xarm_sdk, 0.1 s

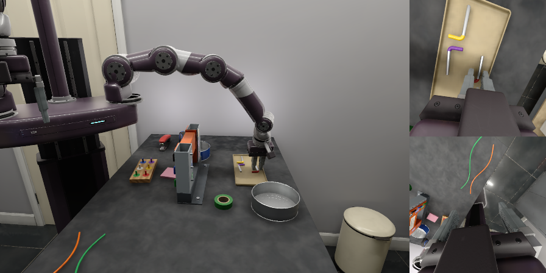R 333 -111 369, 0 0 -100, 0 -100 0, 94. L 304 639 27, -22 14 -97, 54 84 0, 20. Base. Camera 927 -55 501, -77 53 -35, 57 82 -1
right.set_servo_cartesian([332.7, -110.7, 368.8, 180.0, 0.1, 0.0])
right.set_gripper_position(850)
left.set_servo_cartesian([303.6, 639.2, 27.1, 179.8, -15.1, 147.7])
left.set_gripper_position(181)
base.move(0.0, 0.0, 0.0)

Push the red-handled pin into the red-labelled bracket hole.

right.set_servo_cartesian([332.3, -110.5, 369.0, 180.0, 0.1, 0.0])
left.set_servo_cartesian([303.8, 639.3, 18.7, 179.7, -15.0, 147.7])
base.move(-0.1, 0.1, 0.0)
